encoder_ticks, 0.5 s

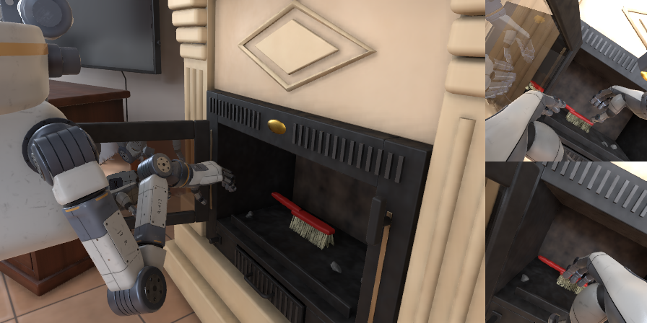R joints 13 19 -36 137 -15 -81 49, 443 -59 171, 49 18 -85, 87 -11 48, 58, tips 15 11 124, 21 84 125, 4 84 125, -12 84 122, -27 86 109. L joints -45 14 -12 131 -39 11 109, 312 37 134, 49 -85 -18, -85 -42 -31, 96, tips 15 12 123, 21 -106 124, 4 -106 125, -13 -107 122, -28 -104 102. Torso joints 109. Camera -77 -804 556, 61 73 -31, 78 -63 4
2198,2263,1642,3609,1880,1130,2604,58,15,11,124,21,84,125,4,84,125,-12,84,122,-27,86,109,1537,2205,1906,3534,1605,2173,3283,96,15,12,123,21,-106,124,4,-106,125,-13,-107,122,-28,-104,102,109

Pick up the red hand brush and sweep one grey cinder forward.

2208,2257,1645,3614,1886,1115,2597,58,15,10,125,21,84,125,4,84,125,-12,84,122,-27,86,110,1537,2215,1902,3548,1607,2159,3284,96,15,12,123,21,-106,124,4,-106,125,-13,-107,122,-28,-104,102,58
